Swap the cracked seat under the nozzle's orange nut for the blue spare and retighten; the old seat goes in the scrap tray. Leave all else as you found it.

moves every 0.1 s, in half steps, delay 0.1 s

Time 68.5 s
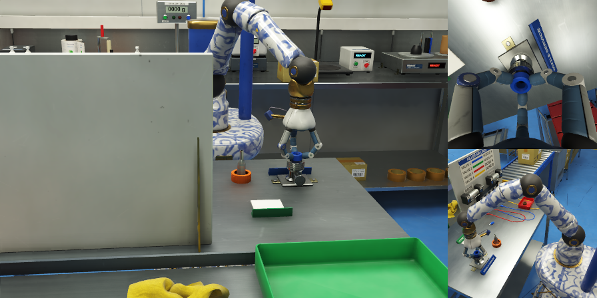C519 R555622584500600500580500560028t500476632i518510632m482511632e510523642

R498510501
R498510501
R500512500
R500516500
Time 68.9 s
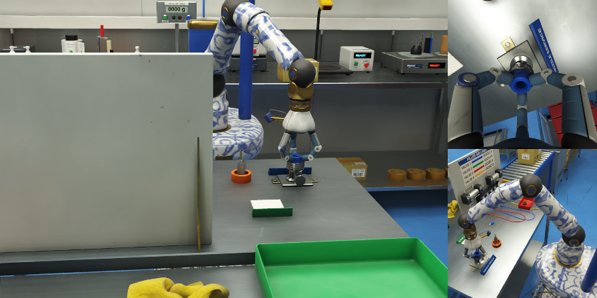C519 R555623584500600500580500560028t500475632i518510632m481510632e511523642

R500516500
R500510500
R500504500
R500502500
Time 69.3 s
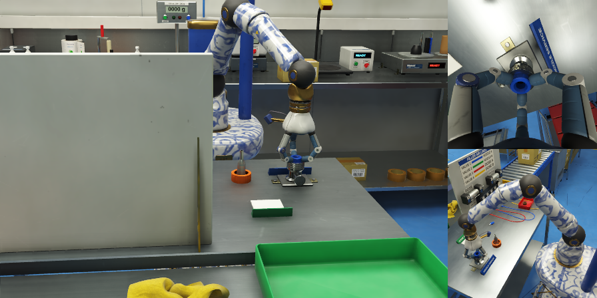C519 R555624584500600500580500560028t500475631i518510631m481510631e511523642

hold
hold
R500500500
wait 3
Rt500510495i487493492m512492492
Rt500504498i495497497m505497497
R500502500t500499500i500500501m500500501
Ri501501500m499501500
Rt500498500i502501500m498501500
Rt500498500i502501500
Rt500495500i506503500m495503500
Rt500494501i509505501m493505501
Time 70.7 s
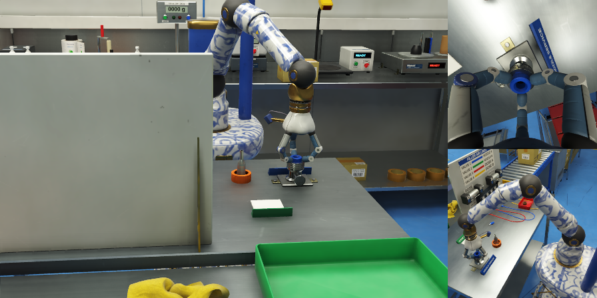C519 R555624584500600500580500560033t500472631i519511631m479511631e511523642

Rt500494502i510506501m492505501
Rt500495502i508505501m493505501
Ri503502501m497502501
Rt500497502i499499500m500500501
